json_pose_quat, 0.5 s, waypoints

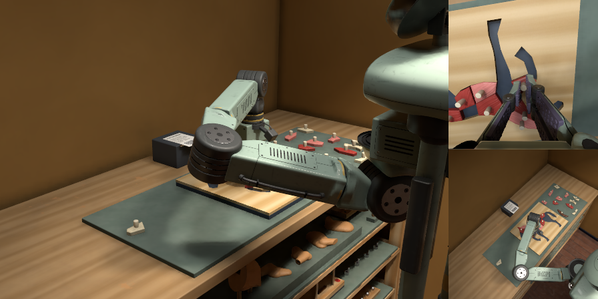R 637 -82 63, -1 0 -100, 14 99 0, 9. Base. Camera -169 979 617, 61 -72 -34, -76 -65 0
{"arm": {"position": [0.637, -0.082, 0.063], "rotation": [0.004, -0.070, -0.998, -0.001], "gripper": 0.009}, "base": [0.000, 0.000, 0.000]}

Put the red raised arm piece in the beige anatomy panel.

{"arm": {"position": [0.636, -0.080, 0.055], "rotation": [0.004, -0.077, -0.997, -0.001], "gripper": 0.000}}
